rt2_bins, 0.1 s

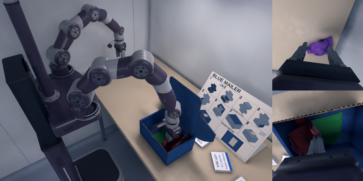R 386 -431 82, 0 0 -100, 1 100 0, 2. L 514 324 146, -1 0 -100, 1 100 0, 70. Base. Camera -64 -870 951, 38 65 -66, 85 -53 -3

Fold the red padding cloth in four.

0 128 135 122 128 128 128 255 128 128 128 128 128 128 66 128 128 128
